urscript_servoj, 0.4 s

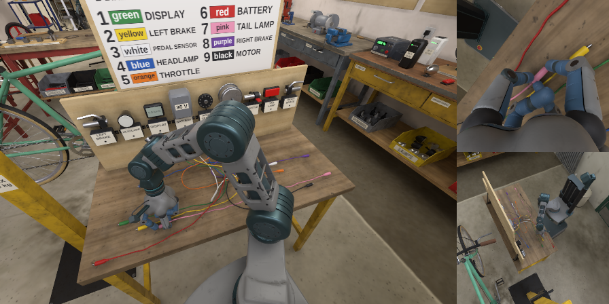R joints 36 -79 20 112 -13 54 61, 401 165 21, -17 1 -99, 98 -14 -17, 4, tips 0 -10 157, 45 0 158, 0 13 157, 23 0 98. Torso joints 495. Base. Head -27 43. Camera 13 125 672, 64 -34 -69, -46 -89 0
servoj([0.6209, -1.3761, 0.3443, 1.9532, -0.2201, 0.9492, 1.0653])
rq_move(248)
set_thumb([0.000, -0.010, 0.157])
set_index([0.045, 0.000, 0.158])
set_middle([0.000, 0.013, 0.157])
set_ring([0.023, 0.000, 0.098])
set_torso([0.495])
set_base([0.000, 0.000, 0.0000])
set_head([-0.4793, 0.7575])

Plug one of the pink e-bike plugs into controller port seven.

servoj([0.6506, -1.3710, 0.3055, 1.9684, -0.2665, 0.9320, 1.0717])
rq_move(254)
set_thumb([0.000, -0.009, 0.157])
set_index([0.046, 0.000, 0.158])
set_middle([0.001, 0.011, 0.156])
set_base([0.000, 0.000, 0.0001])
set_head([-0.4765, 0.7574])
